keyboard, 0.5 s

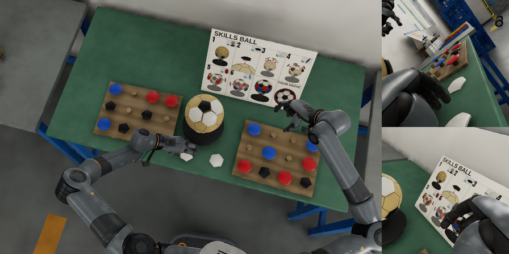R 331 1282 472, -41 91 -10, -24 0 97, 40, tips 17 7 124, 27 85 125, 6 44 75, -13 40 67. L -22 1521 410, 37 93 1, -93 37 0, 54, tips 16 -12 124, 27 -81 124, 6 -82 125, -13 -40 67. Base. Camera 2334, 0 95 33, 100 0 0

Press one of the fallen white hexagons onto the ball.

L> a6 r5 z20 thumb 0 9 0 index 1 -9 0 middle 0 -9 0
